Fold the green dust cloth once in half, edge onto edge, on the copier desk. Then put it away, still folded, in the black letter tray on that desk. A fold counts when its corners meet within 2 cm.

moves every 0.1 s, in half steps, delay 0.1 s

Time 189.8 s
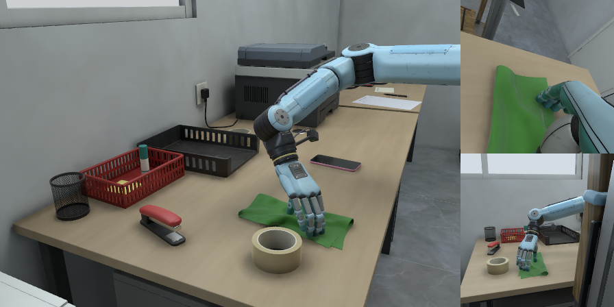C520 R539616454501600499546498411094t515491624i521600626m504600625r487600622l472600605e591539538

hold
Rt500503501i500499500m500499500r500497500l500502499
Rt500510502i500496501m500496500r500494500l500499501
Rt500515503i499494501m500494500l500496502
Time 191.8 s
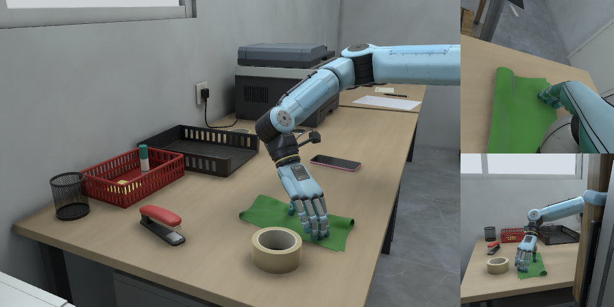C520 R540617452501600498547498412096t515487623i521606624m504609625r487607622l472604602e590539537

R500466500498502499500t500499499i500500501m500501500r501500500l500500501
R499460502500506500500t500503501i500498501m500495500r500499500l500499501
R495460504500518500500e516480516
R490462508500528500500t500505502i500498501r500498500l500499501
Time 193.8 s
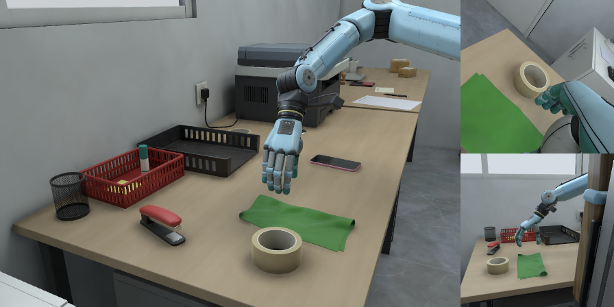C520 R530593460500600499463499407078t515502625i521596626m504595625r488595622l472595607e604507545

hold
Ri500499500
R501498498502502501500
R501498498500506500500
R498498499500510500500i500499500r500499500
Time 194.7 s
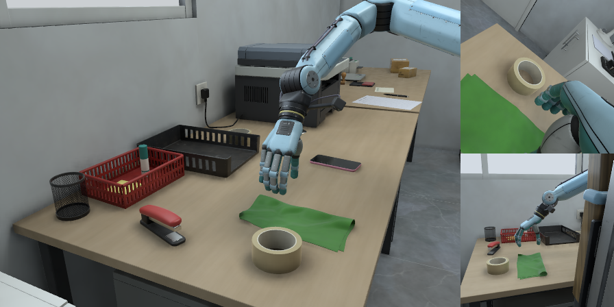C520 R529594460500600499449500414076t515502625i521593626m504593625r488594622l472595607e603498541

R491504499502548501500t500497499i500501499
R492504498500548500500i500501500m500499500r500499500
R494502499500548500500t500504500i500498500m500498500
R491498499499548502500t500501500i500499500m500499500r500499500
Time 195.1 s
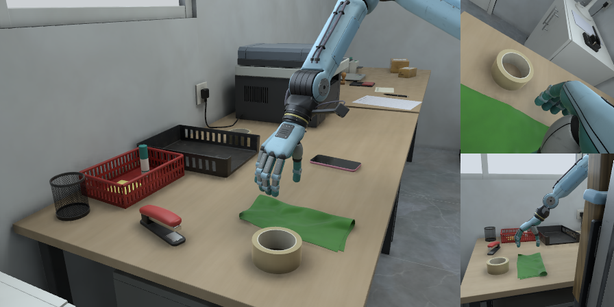C520 R528596459501600500426501433075t515502625i521592626m504592625r488594622l472594607e597475520

R486492504501550503500t500503500i500498500m500499500
R485490505501550503500t500499500i500501500r500499500l500500501
R485492505501552503500m500501500
R486498504502550501500m500501500r500499500l500499501
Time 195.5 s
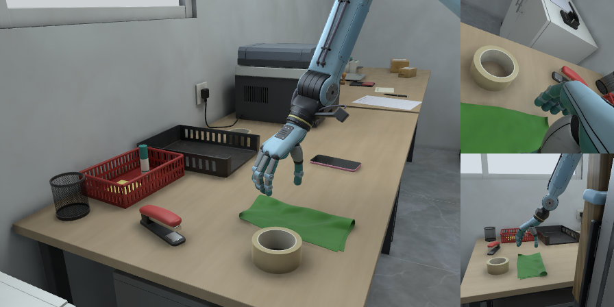C520 R526596459500600499412500453075t515502625i521592626m504592625r488593622l472595607e592461490

R486500504503550502500m500500499
R489502503503550502500i500499500m500499500r500499500
R490504501502550501500t500503500
R492506502503550499500t500508500i500496500m500498500l500499500
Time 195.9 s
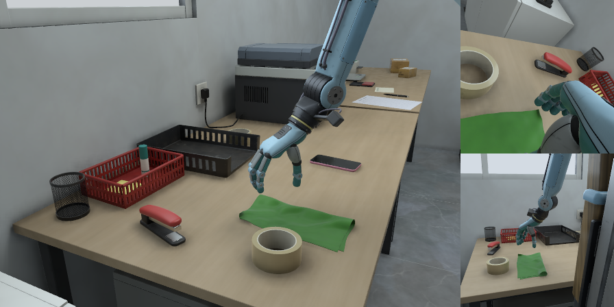C520 R523596460499600499402499479074t515502625i521591626m504591625r488592622l472594608e590458471

R491506499503550499500t500499500i500501500m500499500
R493506500503550499500t500503500i500497500m500498500r500499500
R493506500503550499500t500497500i500501500m500500501l501498501
R493506500501550498500t500498500i500501500l500500501
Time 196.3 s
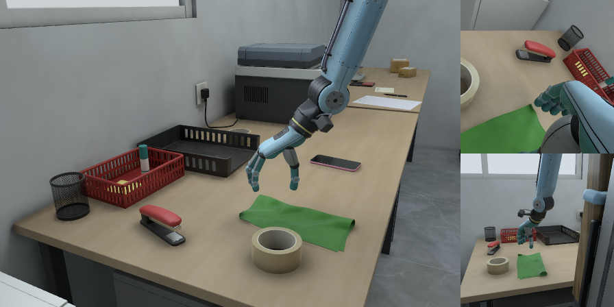C520 R521596460499600499400499507069t515505625i521589626m504590625r488591622l472592608e589459455

R492506498501548498500t500498500i500501500
R492506498501548498500t500498500i500501500r500499500
R494506499501550498500t500504500i500498500m500499499
R493506500503550499500t500499500i500499500
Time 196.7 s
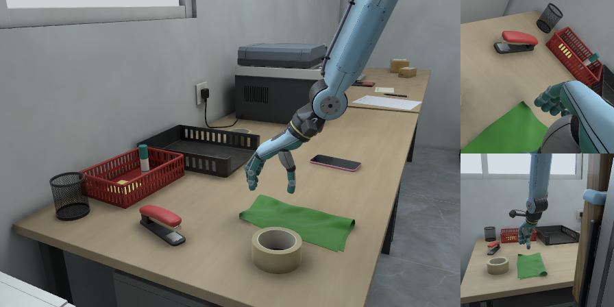C520 R520597460499600499406500534072t515503625i521590626m504590626r488591622l473590609e590462439

R491506499503546499500t500500499
R492504498503540499500t500505500i500497500m500498500
R495502497500532500500t501500500i500499500m500499500
R499502497500522500500t500499500i500501500m500501500
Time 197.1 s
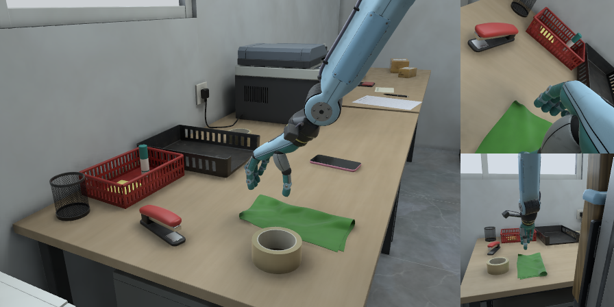C520 R518598460499600500416500555066t515507625i521588626m504588625r488590622l473590609e591468422

R500500500i500502500m500501500
Rt500499500i500501500
hold
hold
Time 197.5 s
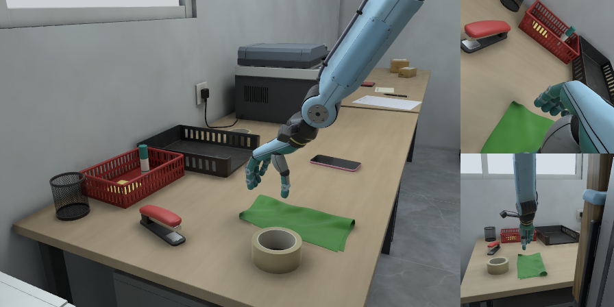C520 R518598460499600500419500559070t515504625i521590626m504589625r488590622l473591609e592470418

hold
hold
hold
R503498502
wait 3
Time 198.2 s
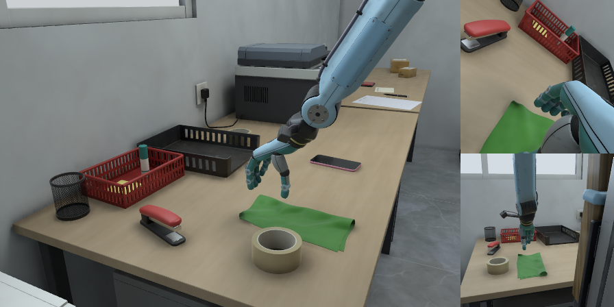C520 R518598461500600500419500559070t515504625i521590626m504589625r488590622l473591609e592470418

hold
hold
Re507506492
hold
Re512510491
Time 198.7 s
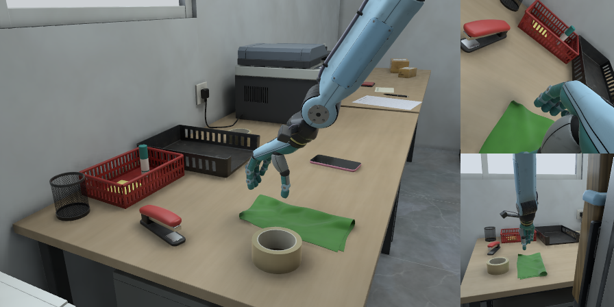C520 R518598461500600500419500559070t515504625i521590626m504589625r488590622l473591609e592471417

Re515510495
Re517512494
Re521514496
R503496499e524516495
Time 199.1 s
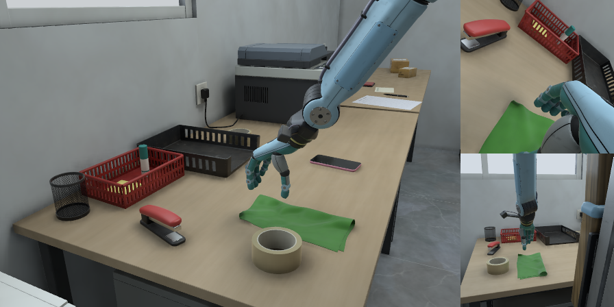C520 R518598461499600500419500559070t515504625i521590626m504589625r488590622l473591609e594473417

Re526518495
Re527520493
Re528524491
Re521518492
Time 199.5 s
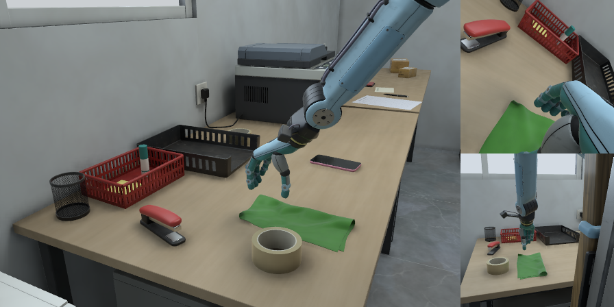C520 R518598461499600500419499559070t515504625i521590626m504589625r488590622l473591609e598475416

Re518518492
Re518518492
Re518518492
Re518518492
Re518516492
Re518516492
Re518516492
Re518516492
Re518516492
Re518516492
Re518516492
Re518516492
Re518516492
Re518516492
Re518516492
Re518516492
Re518516492
Re518516492
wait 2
R502506501
R500518500
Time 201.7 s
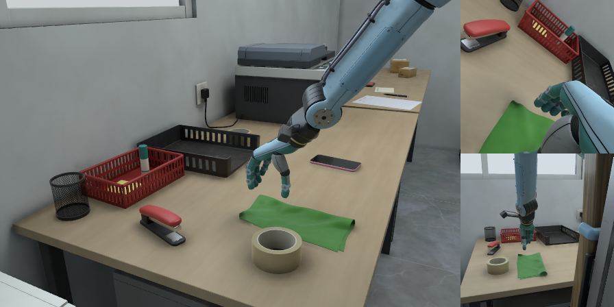C520 R518598461500600500419500559070t515504625i521590626m504589625r488590622l473591609e598475416

R500540500500498500500
R500556500
R500564500
R500562500
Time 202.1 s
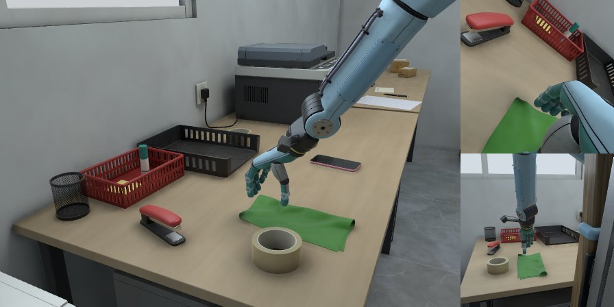C520 R518606461500600500419500559070t515504625i521590626m504589625r488590622l473591609e593480416

R502552501
R502540501
hold
R502510501
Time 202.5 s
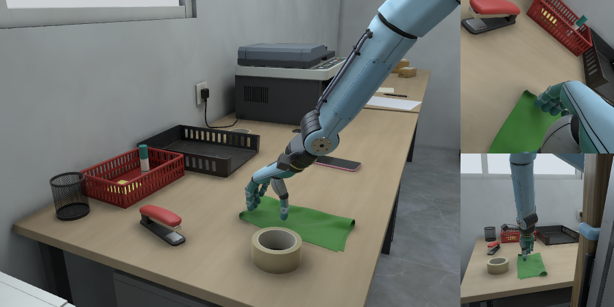C520 R518614461500600500419500558070t515504625i521590626m504589625r488590622l473591609e589485416

hold
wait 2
R503500499
R501504498
R501508498
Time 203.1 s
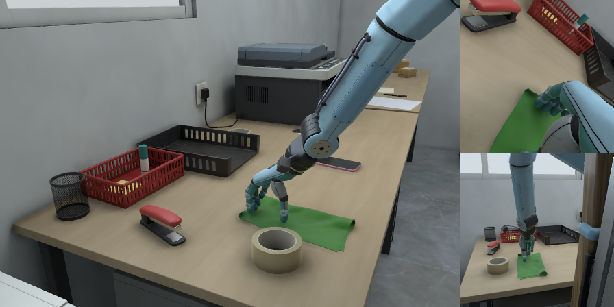C520 R518614461500600500419500559070t515504625i521590626m504589625r488590622l473591609e588486416

R500508500
R502510501
R502510501
R503510499
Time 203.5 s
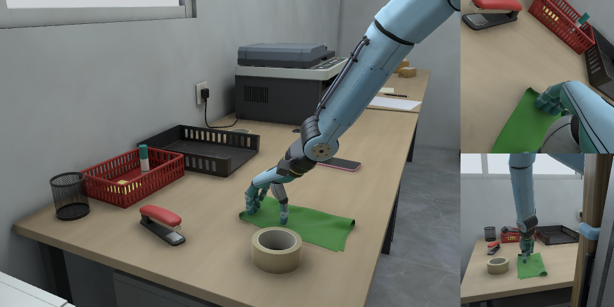C520 R518616461499600500419499559070t515504625i521589626m504589625r488590622l473591609e587487415

R503498499
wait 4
Rm500500501
hold
Rt500500499
R502500501
R502502501
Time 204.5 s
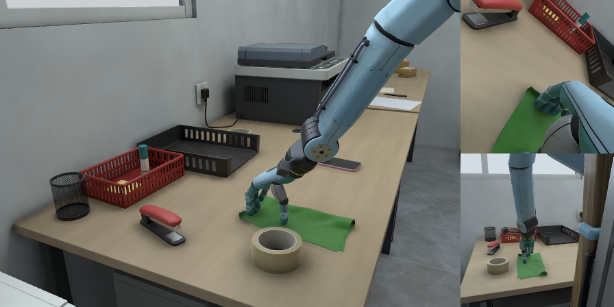C520 R518616461499600500419499559070t515504624i521590626m504589626r488590622l473591609e588487415

hold
Rt500500501
Rm500501500
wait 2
R504500509
R504500521r500499500l499500500
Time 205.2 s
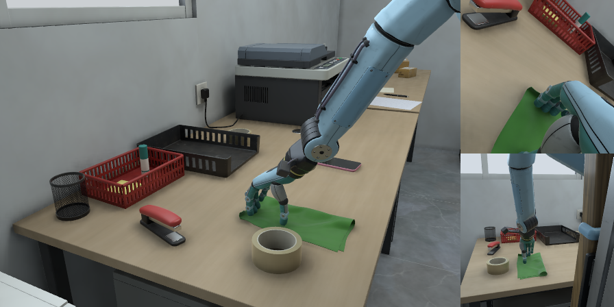C520 R518616461499600500419499558070t515504625i521589626m504589625r488590622l473591609e588487415

R506500545500498500500t500505500i500498500m500498500r500495500l500497501
R508500565t500510500i500495500m500497500r500494500l500496500
R509500584t500513500i500494500m500496500
R511500597t500509500i500495500m500497500r500496500l500497499
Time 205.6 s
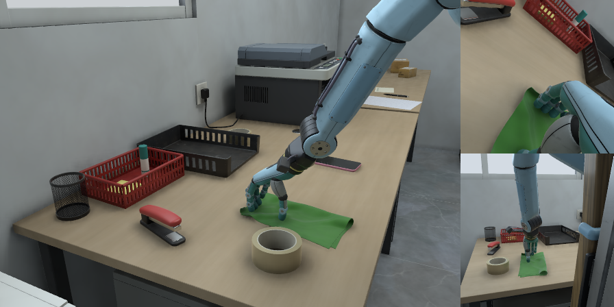C520 R518616469500600500418499558060t516511625i521585626m504586625r488585622l473584611e584485424

R510502601i500496500m500496500r500495500l499497499
R512502607500498500500i500497500m500496500r500494500l499496499
R512502607m500496500r500494500l499496499
R512502607t498501500i500498500m500497500r500495500l500496500
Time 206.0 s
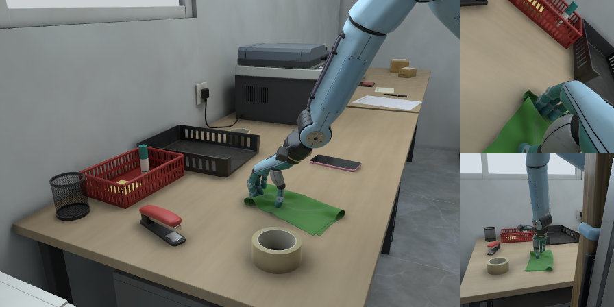C520 R520616485500600500418500557051t517515625i521581626m504581625r488579622l472580610e580483439

R512502607m500497500r500496500
R512502607500498500500l500498500
R512502607i500499500r500498500l500498500
R512502607m500499500r500498500
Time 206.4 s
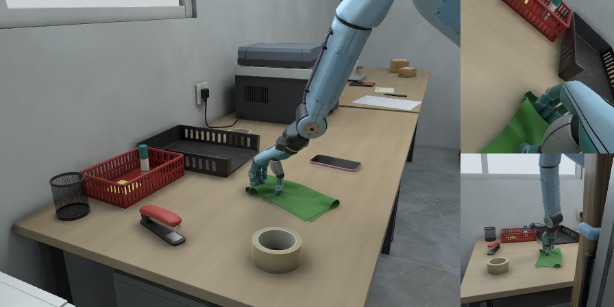C520 R521616504500600500418500557049t516515625i521579625m504578625r488575622l472576609e578481456

R512502607i500499500l500498500
R512502607
R512502607502498501500m500499500r500499500e503506597
R512502607e507508595
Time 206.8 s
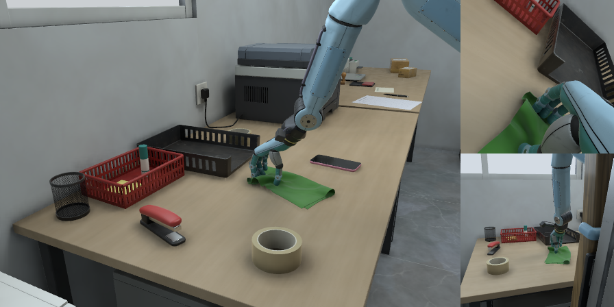C520 R522616521500600500417500556048t516515625i521578625m504577625r488573622l472575609e578481471

R513502600r500499500l500499500e511508592
R510502594499498502500e512508586
R509502575t499502499e511508569
R507502555e507506551
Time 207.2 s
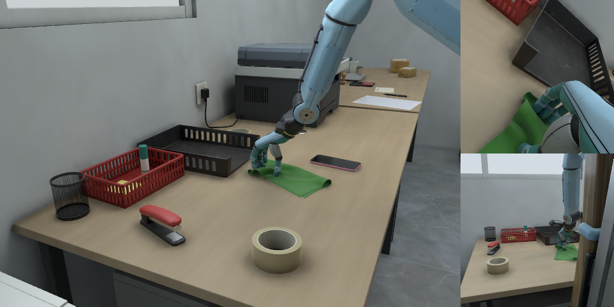C520 R524616534500600500417500555047t516515624i521578625m504577625r488572622l472574609e580482485

R507502532e505504531
Rr500499500e501504514
Ri500499500
hold
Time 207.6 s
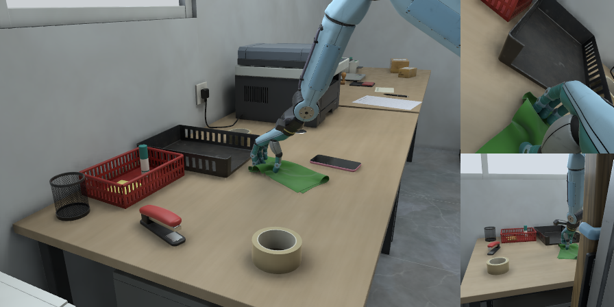C520 R524616537499600500417499555046t516516624i521577625m504577625r488572622l472574609e581482489

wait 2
R503502499t499502500m500499500
R506504497t500508500i500496500m500498500
R507504495t500514498i500493499m500496499
R510504494t501517497i500491499m500495499r500499500l500499500
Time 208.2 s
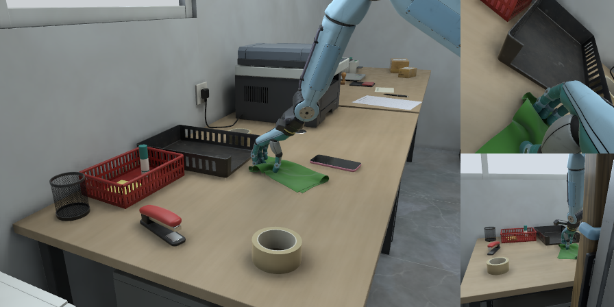C520 R524616537499600500417499555038t516522624i521575625m504575625r488571622l472574609e581482488

R510504494t501515497i500491498m500494499r500498500l500497500
R510504494t500510498i500493499m500495500r500496500l500496500
R510502494t500506499i499494499m500495500r500496500l500495500
R510502494t500504499i499495500m500496500r500496500l500496500
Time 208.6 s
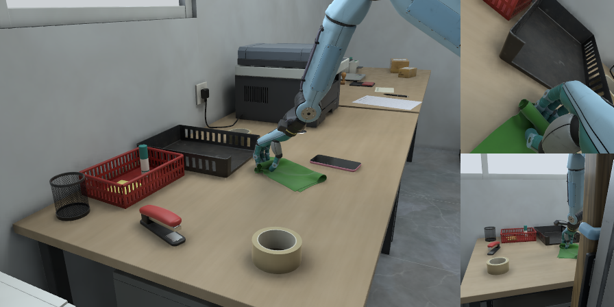C520 R525616536499600500417499555015t516537621i521566623m505568624r488568622l472570609e581482488

R510502494t500504500i500495500m500496500r500496500l500496500
R509502493i500496500m500497500r500496500l501497500
R509502493t500503499i500496499m500496500r500496500l501496500
R509500493t500504499i500496499m500496500r500496500l500496500
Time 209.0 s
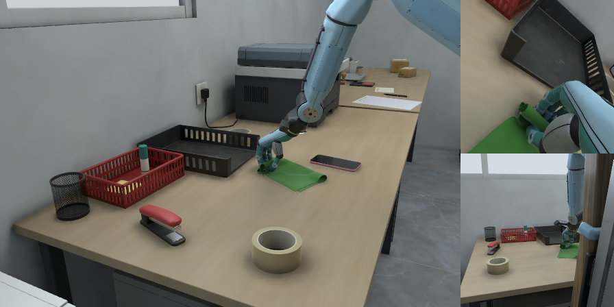C520 R526617536499600500417499555007t516541621i521561623m505564623r488563622l473565609e581482487

R507496495i500496500
R505490499m500498500l500498500
R503482502500498500500t500503499i500497500m500498500r500498500l500498500
R499474506500496500500t500504499i500496499m500497500r500497500l500498500
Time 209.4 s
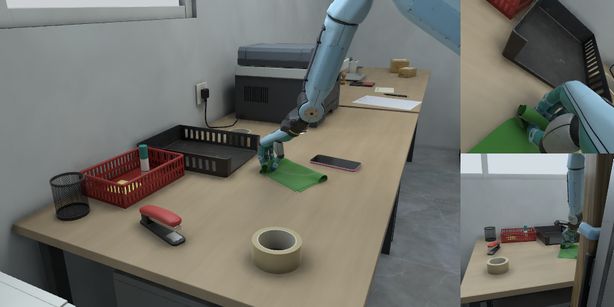C520 R527616535499600500416499555003t516542620i521559624m505560623r488560622l472562609e581481487

R492460514500490500500l500498500
R486450520500486500500t500505499i500496499l500498500
R484446523500484500500i500495499m500498500r500499500
R486452520500486500500t500506499r500499500l500498500
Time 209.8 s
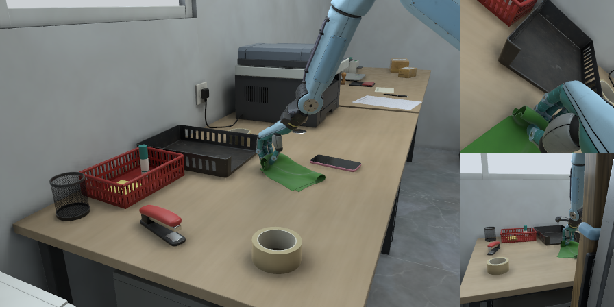C520 R525609538499600500413500550001t516542621i521559624m505559624r488558622l472559609e587476493

R492468514t500506498i500494498m500497499r500498500
Rt500507497m500497499r500498500l500498500
Rt500507497i500493498m500496499r500498500
R502494501
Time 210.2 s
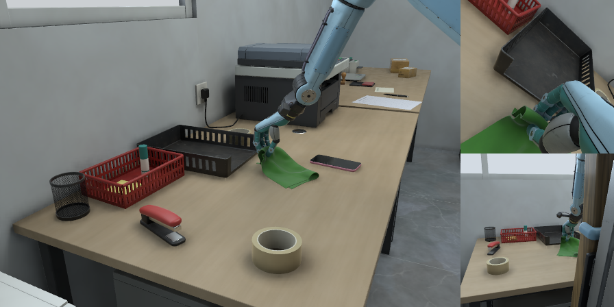C520 R524606540500600500411500546001t516543621i521558624m504558624r488556622l472557609e591474497

hold
Ri499493498l500499500
Rt500508497r500499500
hold
Rm500497499
R500498496
hold
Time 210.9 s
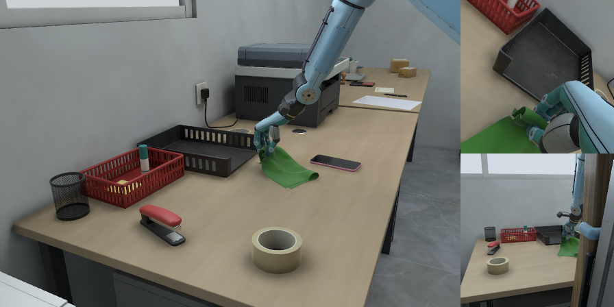C520 R524605540500600500411500546000t516542622i521558625m504557625r488554622l472556609e591474497

Rt500509497l501499500
Ri500493498
Rr500499500
Ri500492498m500496499
hold
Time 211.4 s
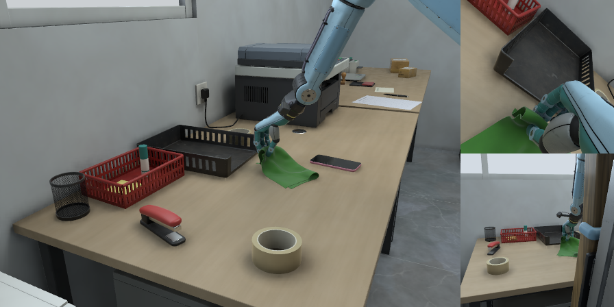C520 R524605539500600500411500546000t516542622i521558625m504557625r488554622l473555609e591474496

Ri499492497l500499500
Rt500510496i499492497m500496498r500499500
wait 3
R501496498
hold
Re505502499
Re510504499
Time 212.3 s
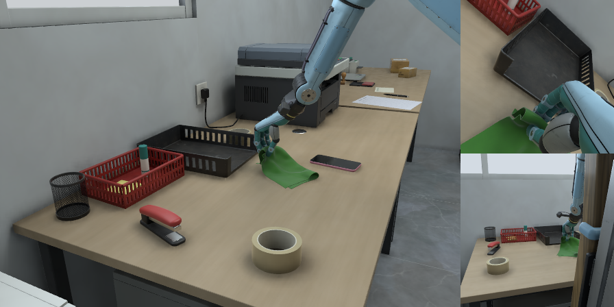C520 R524605539500600500411500546000t516542622i521557625m504557625r488553622l473554609e591474496

Re514506499
Re518506501
R501496498e520508502
Re524510502
